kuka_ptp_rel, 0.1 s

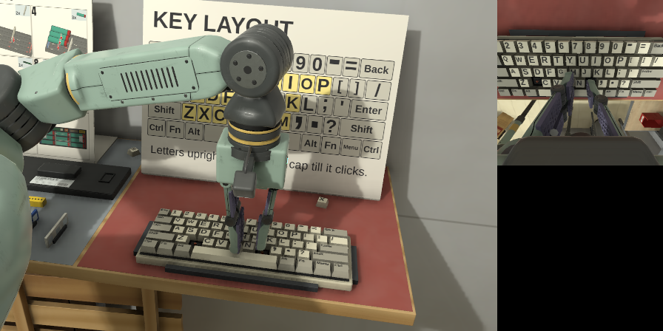R joints -1 113 66 104 61 105 80, 451 -356 49, 0 0 -100, -20 -98 0, 20. Torso joints 618. Camera -89 -306 474, 86 -7 -50, -6 -100 4

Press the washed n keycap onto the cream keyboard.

; hold
